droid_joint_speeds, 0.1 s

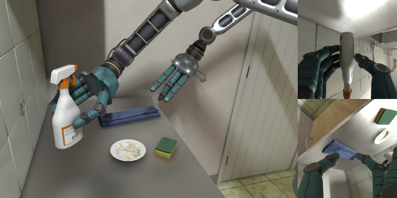R joints -18 65 16 87 -23 17 -87, 698 381 143, 14 53 -84, -68 67 31, 59, tips 0 -45 232, 37 164 207, 0 42 235, -37 164 207. L joints 15 60 -30 70 -62 66 41, 571 853 183, -44 76 -47, -87 -50 1, 50, tips 0 40 232, 37 -38 234, 0 -38 235, -37 -35 234. Torso joints 262. Camera -133 973 553, 78 -48 -39, -50 -86 5

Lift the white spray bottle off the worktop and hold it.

done
